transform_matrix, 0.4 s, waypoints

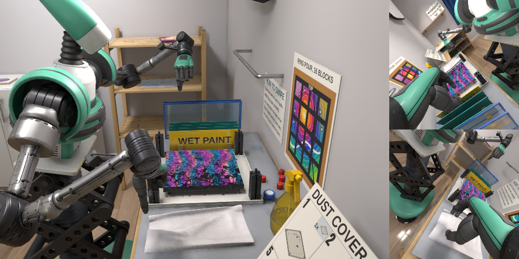R 314 -358 145, -1 2 -100, -1 100 2, 42, tips 15 18 124, 24 75 125, 6 75 125, -10 40 66, -21 39 59. L 402 257 262, -3 -21 -98, 8 97 -21, 14, tips 15 -27 125, 15 -67 125, 6 -43 74, -10 -40 66, -21 -39 60. Base. Camera 414 -1032 613, 3 92 -39, 100 -4 -2
right matrix: -1.000 -0.008 -0.007 0.314 -0.008 1.000 0.021 -0.358 0.007 0.021 -1.000 0.145; gripper: 0.042; thumb: 0.015 0.018 0.124; index: 0.024 0.075 0.125; middle: 0.006 0.075 0.125; ring: -0.010 0.040 0.066; little: -0.021 0.039 0.059
left matrix: -0.996 0.083 -0.026 0.402 0.086 0.974 -0.209 0.257 0.008 -0.210 -0.978 0.262; gripper: 0.014; thumb: 0.015 -0.027 0.125; index: 0.015 -0.067 0.125; middle: 0.006 -0.043 0.074; ring: -0.010 -0.040 0.066; little: -0.021 -0.039 0.060
base: 0.000 0.000 0.000

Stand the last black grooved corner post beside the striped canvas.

right matrix: -1.000 -0.008 0.001 0.313 -0.008 1.000 0.023 -0.359 -0.001 0.023 -1.000 0.137; thumb: 0.015 0.017 0.124; index: 0.024 0.076 0.125; middle: 0.006 0.076 0.125; ring: -0.010 0.041 0.066
left matrix: -0.995 0.093 -0.018 0.401 0.095 0.974 -0.207 0.256 -0.001 -0.208 -0.978 0.255; middle: 0.006 -0.044 0.073; little: -0.022 -0.039 0.059
